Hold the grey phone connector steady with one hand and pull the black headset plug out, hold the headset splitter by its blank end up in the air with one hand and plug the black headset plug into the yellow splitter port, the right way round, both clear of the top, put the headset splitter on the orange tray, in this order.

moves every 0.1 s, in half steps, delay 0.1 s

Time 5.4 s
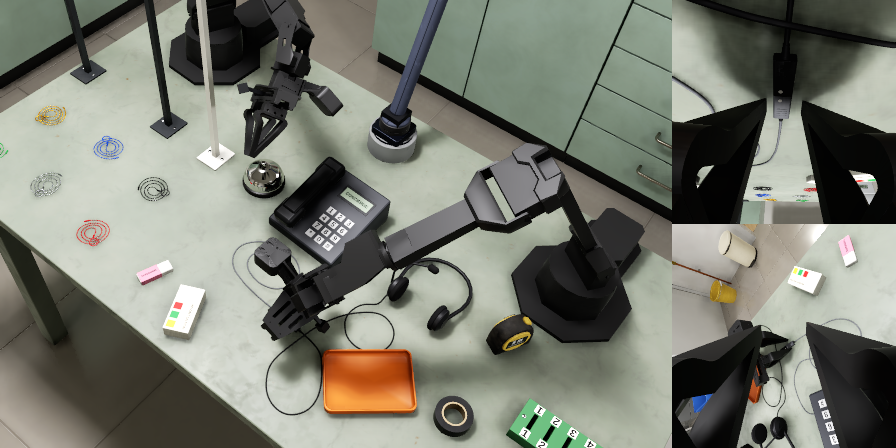C553 R480724453466560428472567569031 L493782412467590526433497425024

L499496504501500503475
hold
hold
hold
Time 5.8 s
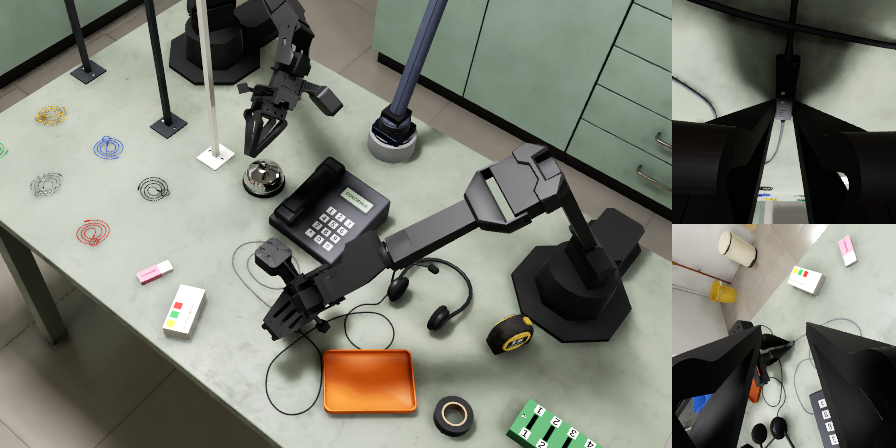C553 R480724453466560428472567569031 L493782412466590527433497426011

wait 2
L491442501497500507500
L485392499498500512500
L482352502499498515500
L471318508502494518500
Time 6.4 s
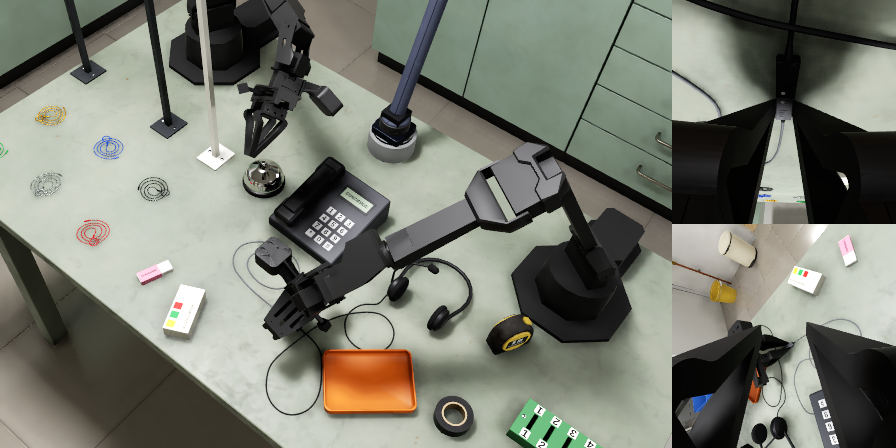C553 R480724453466560428472567569031 L494780413468591527434499425011

L464314523510480519500
L456328539523466517500
L445362554536452513500
L437394564545446511500
